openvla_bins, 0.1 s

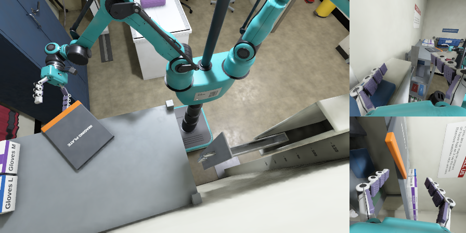R -485 -43 650, 16 94 -29, -25 -25 -93, 99. L 546 -109 471, -82 54 -18, -55 -83 6, 116. Camera 626, 3 -39 -92

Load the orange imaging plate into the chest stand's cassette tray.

131 129 132 123 116 126 218 128 128 128 128 128 128 255
